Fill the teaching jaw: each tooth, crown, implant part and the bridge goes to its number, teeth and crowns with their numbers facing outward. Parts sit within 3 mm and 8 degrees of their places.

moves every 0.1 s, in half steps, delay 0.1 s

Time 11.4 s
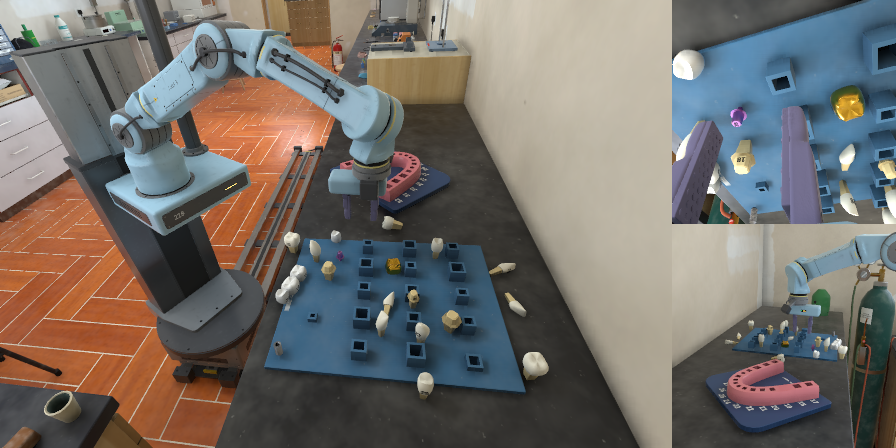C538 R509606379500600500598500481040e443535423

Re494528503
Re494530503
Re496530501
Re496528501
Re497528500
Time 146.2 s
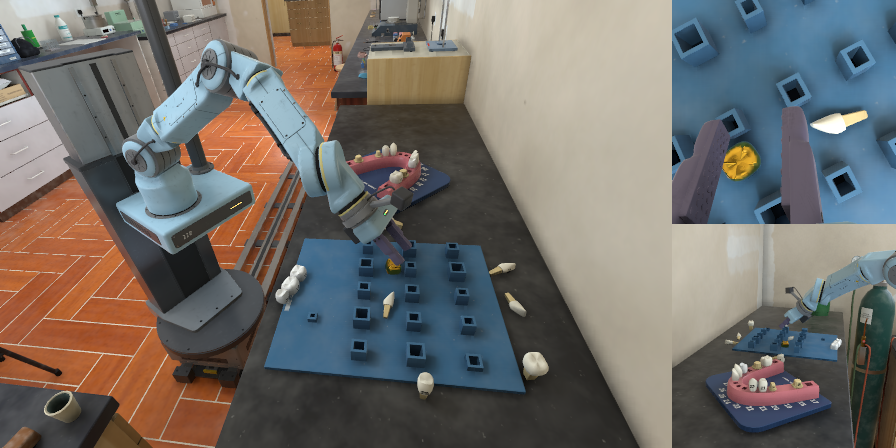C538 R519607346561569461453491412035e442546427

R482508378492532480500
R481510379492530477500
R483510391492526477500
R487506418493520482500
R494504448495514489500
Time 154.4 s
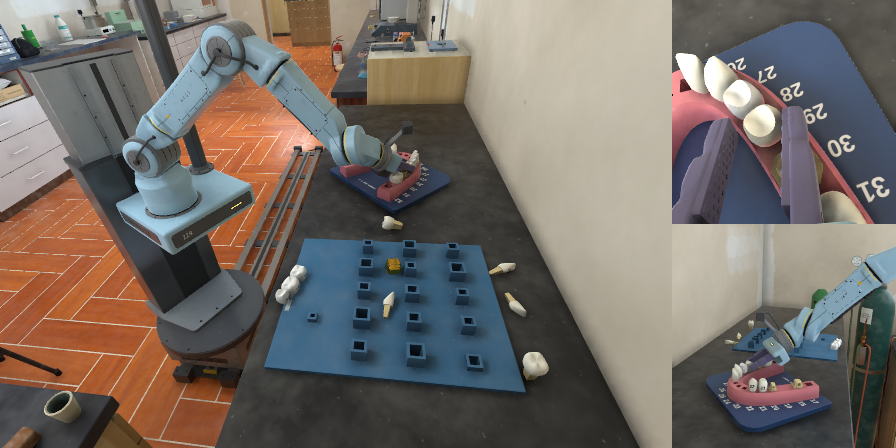C538 R541612442580549534539500408028e440537444

R501494499
R501482496
R499470493
R492466480500506503500
R482472462498514507500
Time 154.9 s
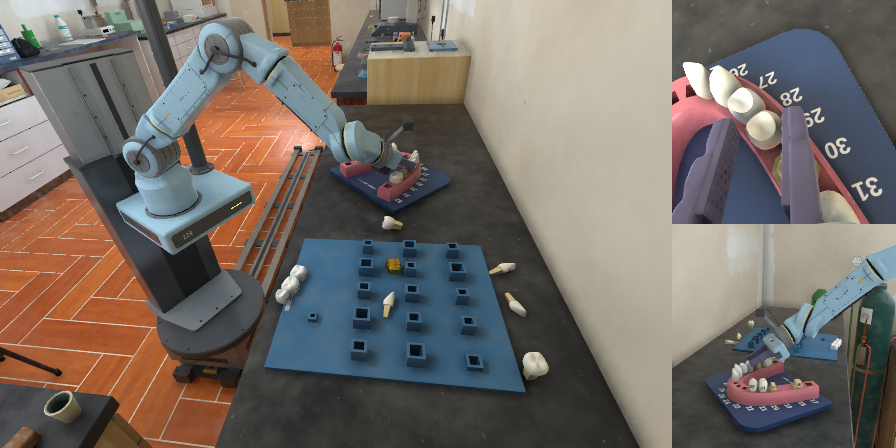C538 R541609441580549534539500408028e438535444

R468484436496522510510
R456494412493530513500
R449504393493536513500
R446516390491538511500
R445528392491538508500
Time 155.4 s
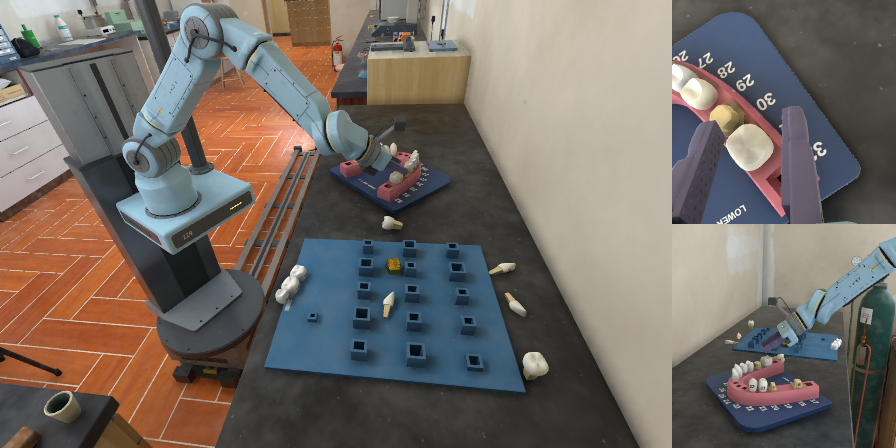C538 R532605421581558513517499401038e431528443

R446538399491536506500
R455536416493530504500
R468528442496520501500
R481516466497512500500
hold
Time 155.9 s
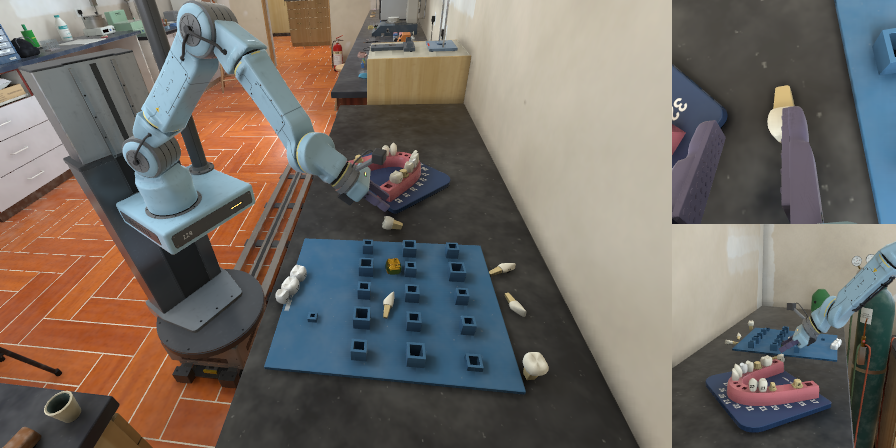C538 R519613397578561486487493401038e431528442

R500500500
hold
hold
R487522501497500500500
R477540500
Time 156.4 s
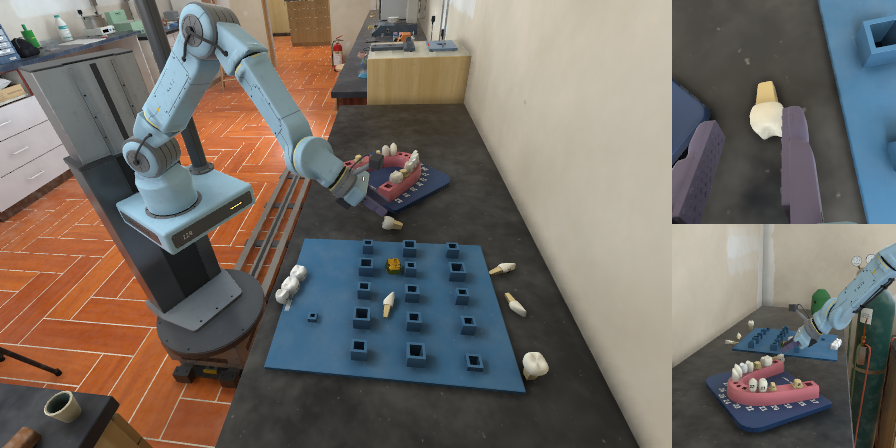C538 R518614395577561484485492401038e432529442

R489534500
R503516497
R513512499
R518514496
R520516497
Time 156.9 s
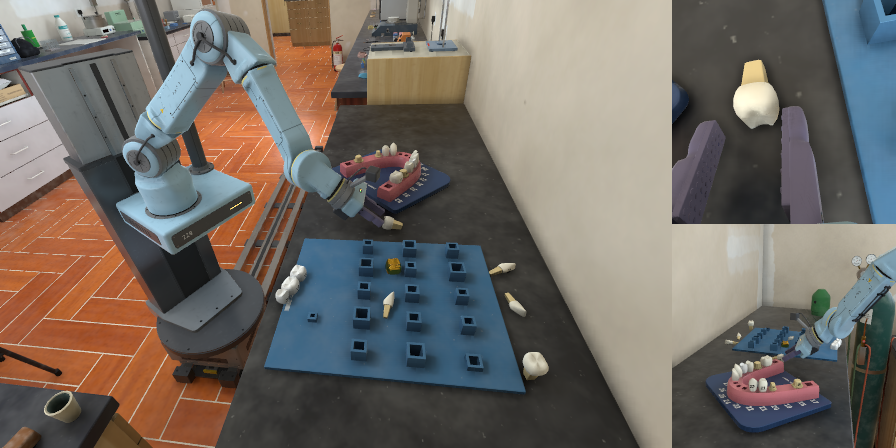C538 R517621395577561483485491401038e436532443

R517514497
R513510502
R507506504
hold
hold
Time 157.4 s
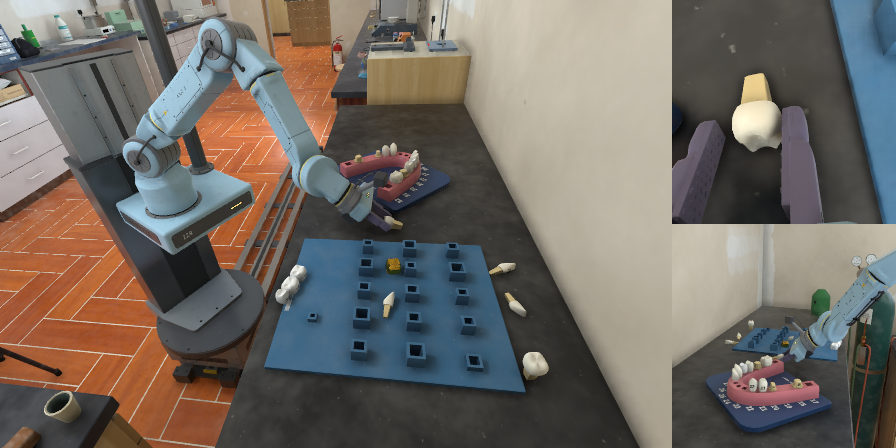C538 R521624395577561483485491401038e439536443

R501500499499500501462
hold
hold
hold
hold
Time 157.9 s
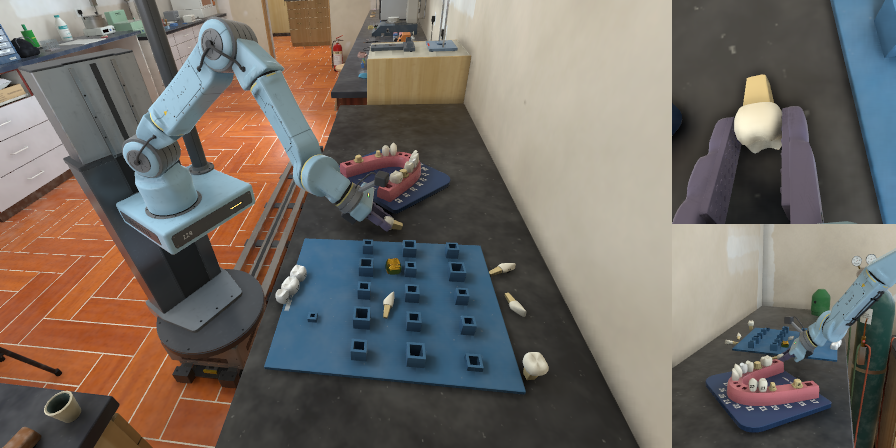C538 R521624395577562483485491402026e439536443

hold
R500496500
R499488501500498500500
R500480503491490503500
R501476507483480508500
R504478513470468515500
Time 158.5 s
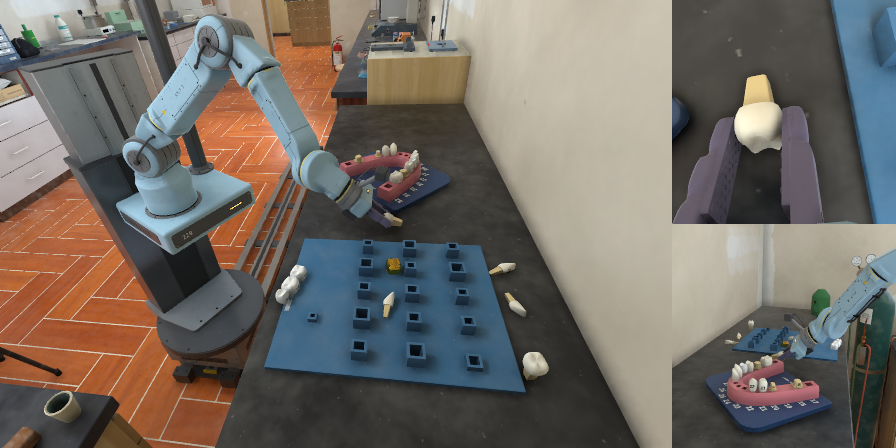C538 R521621395577562484491486401026e438535443

R504480516460458519500
R504480518457450519500e491488506
R503480520457448519500
R503482520457446519500
R504484521460446516500
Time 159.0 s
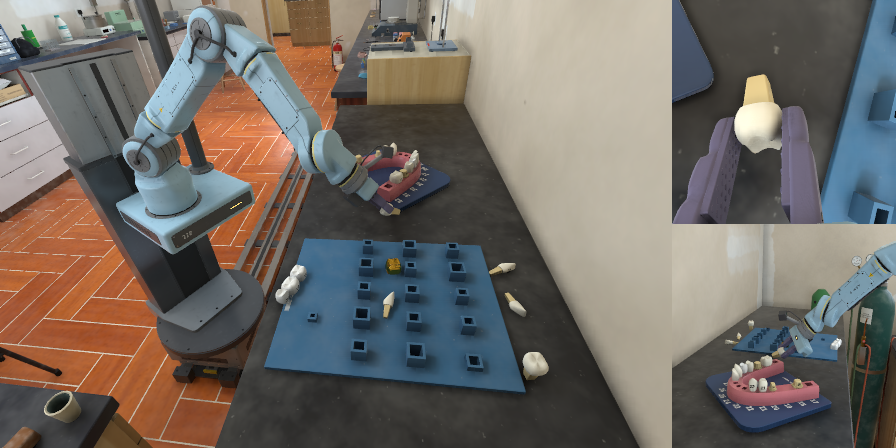C538 R522616400571570491537453420026e435531444

R503486520462444515500
R503484520459442515500
R503486520460442514500
R501486521463442511500
R500488520466440511500
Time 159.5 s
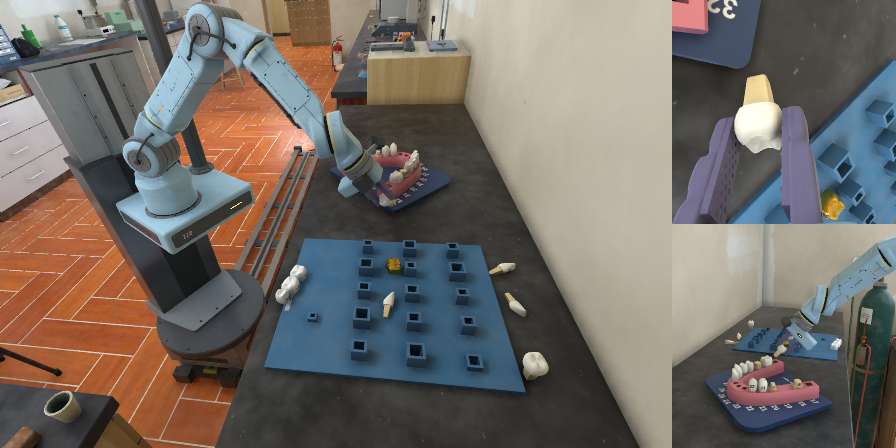C538 R523612406563578499575439474026e434529446

R500486520466440511500
R501488521467438509500
R501486521467436507500
R501486518469438505500
R501486521470436504500
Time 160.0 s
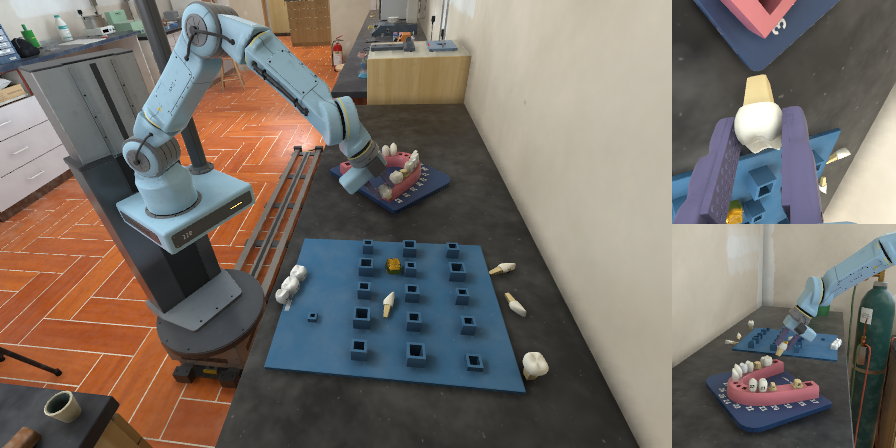C538 R523608411554584508575448539026e432529444

R500488523473436504500
R498488521475434502500
R500490523475434500500e500502492
R500492520476434498500
R500494523477432500500
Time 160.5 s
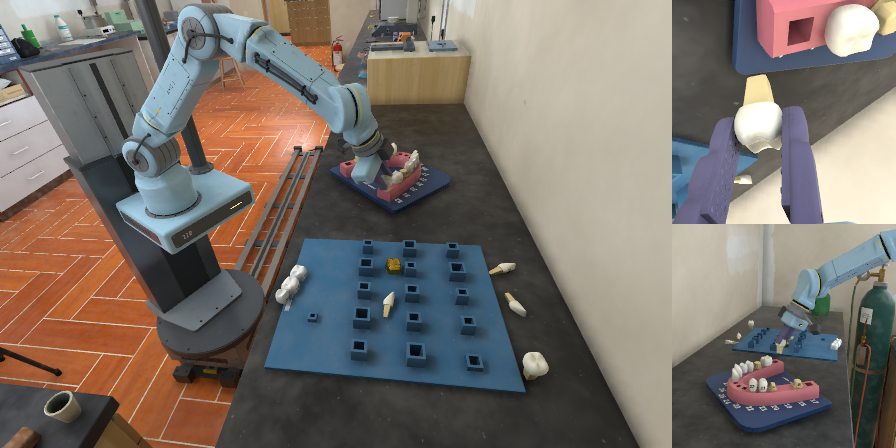C538 R522605417545588516535466587026e432529441

R498492521479432498500
R498492521480432494500
R498494521482432493500
R498494521485434493500
R498494524485430493500
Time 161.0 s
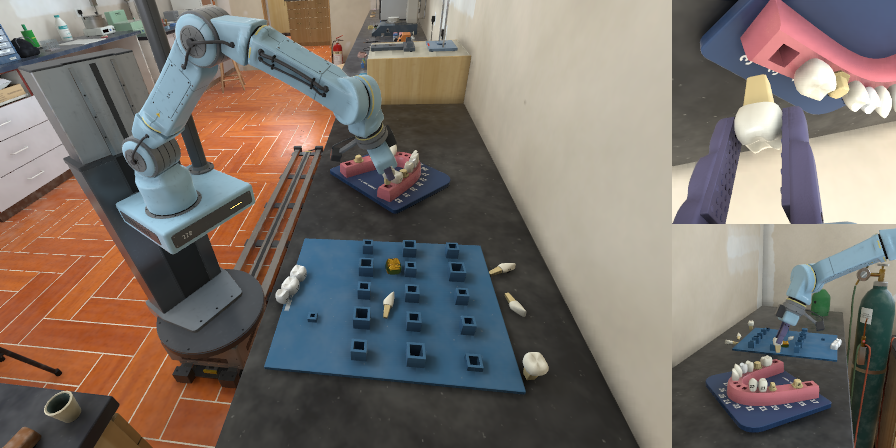C538 R522603423535590525472485595026e432530437

R498492521486434491500
R498494518487438490500
R498496513492452491500
R500498508497470494500
R499498504500486497500
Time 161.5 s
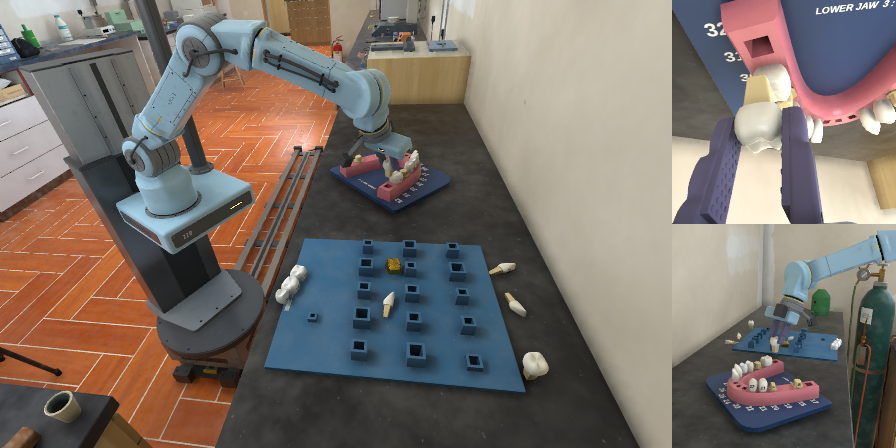C538 R522601428527591532426498568026e433533432

hold
hold
hold
R500502500499504501500
R501506501499506501500
R501516501
